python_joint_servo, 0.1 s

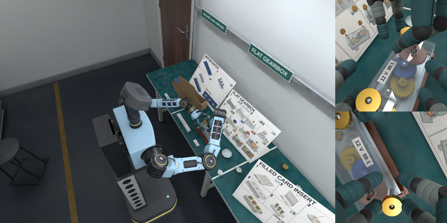R joints 66 15 -59 74 62 -97 76, 557 -51 98, 6 12 -99, 89 -45 0, 16, tips 19 -17 131, 19 15 130, -19 19 131, -19 -18 131. L joints 28 32 -37 103 68 -52 60, 535 23 88, 38 -76 -53, -90 -45 0, 75, tips 19 45 131, 19 -46 131, -19 -40 132, -19 39 132. Torso joints 661. Base. Camera -24 -658 1259, 24 60 -76, 91 -42 -4
right.servo_j([1.157, 0.270, -1.035, 1.297, 1.089, -1.691, 1.324])
right.gripper.move(0.016)
right.move_thumb(0.019, -0.017, 0.131)
right.move_index(0.019, 0.015, 0.130)
right.move_middle(-0.019, 0.019, 0.131)
right.move_ring(-0.019, -0.018, 0.131)
left.servo_j([0.496, 0.551, -0.647, 1.790, 1.192, -0.913, 1.050])
left.gripper.move(0.075)
left.move_thumb(0.019, 0.045, 0.131)
left.move_index(0.019, -0.046, 0.131)
left.move_middle(-0.019, -0.040, 0.132)
left.move_ring(-0.019, 0.039, 0.132)
torso.move(0.661)
base.move(0.000, 0.000, 0.000)

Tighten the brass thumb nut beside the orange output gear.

right.servo_j([1.182, 0.269, -1.062, 1.263, 1.172, -1.701, 0.838])
right.gripper.move(0.025)
right.move_thumb(0.019, -0.021, 0.131)
right.move_index(0.019, 0.021, 0.131)
right.move_middle(-0.019, 0.021, 0.131)
right.move_ring(-0.019, -0.021, 0.131)
left.servo_j([0.490, 0.553, -0.647, 1.799, 1.176, -0.907, 1.066])
left.move_thumb(0.019, 0.046, 0.131)
left.move_middle(-0.019, -0.025, 0.130)
left.move_ring(-0.019, 0.026, 0.131)
